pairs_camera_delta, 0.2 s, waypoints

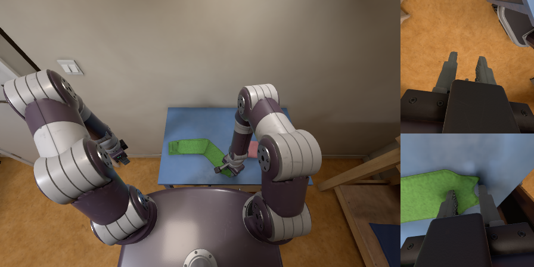R 152 193 854, 0 53 85, 63 66 -42, 37. L -355 117 780, 0 52 85, 64 65 -40, 33. Base. Head 0 58. Camera 1640, 0 -53 -85

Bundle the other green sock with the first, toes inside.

R: position x=+0 y=+1 z=+2 rotation rx=-0.2 ry=+0.0 rz=-0.1 grip=-3 | L: position x=+0 y=+0 z=+0 | base forward=+0 left=+0 turn_left=+0.0
